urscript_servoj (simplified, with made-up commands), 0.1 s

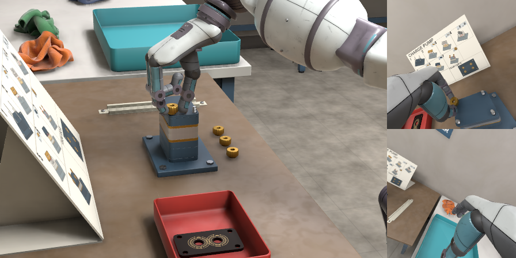R joints 29 106 -4 127 84 -58 42, 545 -429 445, 0 0 -100, 100 0 0, 119, tips 21 -14 152, 30 130 154, 6 130 155. L joints 59 42 -50 109 24 -88 65, 723 211 134, 0 1 -100, -95 -31 -1, 6, tips 20 -38 153, 24 -75 155, 9 -54 88. Torso joints 524. Camera 837 1342 585, -12 -91 -40, -99 13 1
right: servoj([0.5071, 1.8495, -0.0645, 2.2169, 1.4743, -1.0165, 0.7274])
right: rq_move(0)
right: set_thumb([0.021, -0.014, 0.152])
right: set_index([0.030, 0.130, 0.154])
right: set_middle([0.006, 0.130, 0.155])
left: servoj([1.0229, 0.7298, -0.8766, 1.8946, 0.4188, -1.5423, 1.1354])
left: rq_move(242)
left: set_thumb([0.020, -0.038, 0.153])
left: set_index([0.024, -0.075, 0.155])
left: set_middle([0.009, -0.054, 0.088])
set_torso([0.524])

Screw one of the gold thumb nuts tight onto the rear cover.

right: servoj([0.5087, 1.8497, -0.0662, 2.2162, 1.4745, -1.0168, 0.7261])
left: servoj([1.0350, 0.8234, -0.8851, 1.8793, 0.6408, -1.2471, 0.7563])
left: rq_move(255)
left: set_thumb([0.023, -0.056, 0.148])
left: set_index([0.027, -0.058, 0.149])
left: set_middle([0.009, -0.054, 0.084])
